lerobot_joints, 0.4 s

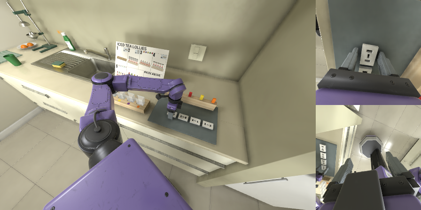R joints 150 63 74 120 78 141 -139, 327 -233 319, 0 0 -100, -57 -82 0, 94. L joints 81 71 94 120 52 106 130, 433 273 24, 0 0 -100, 91 41 0, 55. Torso joints 750. Head 46 50. Camera 103 56 562, 44 47 -77, 72 -69 0
{"right_j1.pos": 149.8, "right_j2.pos": 63.0, "right_j3.pos": 74.4, "right_j4.pos": 119.6, "right_j5.pos": 78.4, "right_j6.pos": 140.6, "right_j7.pos": -139.1, "right_grip.pos": 100, "left_j1.pos": 81.1, "left_j2.pos": 70.5, "left_j3.pos": 94.1, "left_j4.pos": 120.1, "left_j5.pos": 51.8, "left_j6.pos": 106.0, "left_j7.pos": 130.4, "left_grip.pos": 58, "t1.pos": 750.5, "pan.pos": 46.4, "tilt.pos": 50.0}

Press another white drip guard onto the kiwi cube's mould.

{"right_j1.pos": 149.8, "right_j2.pos": 63.0, "right_j3.pos": 74.4, "right_j4.pos": 119.6, "right_j5.pos": 78.4, "right_j6.pos": 140.7, "right_j7.pos": -139.1, "right_grip.pos": 100, "left_j1.pos": 81.9, "left_j2.pos": 70.6, "left_j3.pos": 94.3, "left_j4.pos": 120.2, "left_j5.pos": 52.0, "left_j6.pos": 107.0, "left_j7.pos": 129.9, "left_grip.pos": 30, "t1.pos": 750.5, "pan.pos": 46.3, "tilt.pos": 50.0}
